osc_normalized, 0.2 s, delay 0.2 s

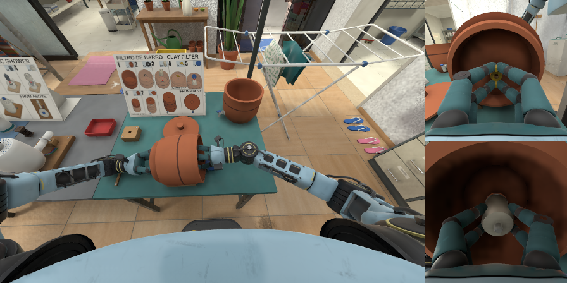R 372 71 103, 2 99 -13, 0 -13 -99, 31, tips 19 -21 129, 19 26 131, -19 27 130, -19 -22 130. L 373 187 86, -1 -99 12, -99 0 -11, 0, tips 18 7 130, 19 -6 130, -19 -6 131, -19 7 131. Base. Camera 124 -3 590, 55 -3 -83, -5 -100 0

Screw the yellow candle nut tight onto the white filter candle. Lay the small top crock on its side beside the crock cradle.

[0.000, 0.000, 0.000, 0.000, 0.000, 0.000, 0.71, 0.000, 0.000, 0.000, 0.000, 0.000, 0.000, 0.000, 0.000, 0.000, 0.000, 0.000, 0.000, 0.003, -0.001, 0.001, -0.010, -0.580, 0.078, 1.00, 0.000, -0.025, -0.038, 0.000, -0.006, 0.006, 0.000, -0.005, 0.017, 0.000, 0.000, 0.000, 0.000, 0.000, 0.000]
